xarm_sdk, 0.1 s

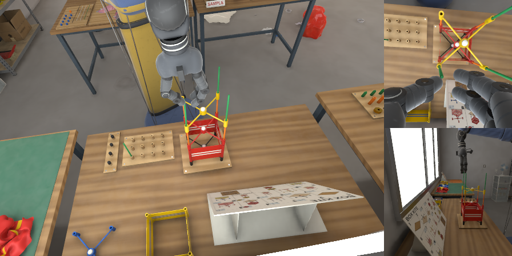R 762 -213 436, -3 10 -99, 42 91 7, 15, tips 0 -20 177, 15 18 178, -15 17 178. Base. Camera 1150 -404 869, -54 27 -80, 53 85 -7
arm.set_servo_cartesian([762.0, -212.8, 436.2, 175.7, -4.0, 155.6])
arm.set_gripper_position(82)
arm.move_thumb(0.0, -19.8, 177.3)
arm.move_index(15.2, 17.7, 178.5)
arm.move_middle(-15.2, 17.0, 177.8)
base.move(0.0, 0.0, 0.0)

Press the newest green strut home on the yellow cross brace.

arm.set_servo_cartesian([761.8, -212.7, 436.5, 175.7, -3.9, 155.6])
arm.set_gripper_position(80)
arm.move_thumb(0.0, -19.2, 176.7)
arm.move_index(15.2, 18.1, 178.4)
arm.move_middle(-15.2, 16.6, 177.8)
